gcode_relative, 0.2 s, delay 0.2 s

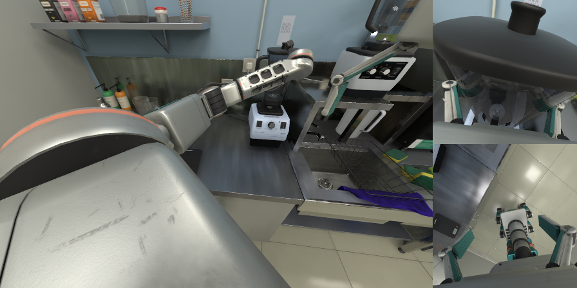R 416 53 1282, 0 0 -100, 0 -100 0, 144. L 849 504 1212, 67 66 -34, 70 -71 0, 130. Camera 94 67 1420, 47 60 -65, 78 -62 0

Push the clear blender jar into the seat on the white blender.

T2 G91 G1 X-0.3 Y0.2 Z-5.4 A0.1 B0.2 C0.3 S120.6
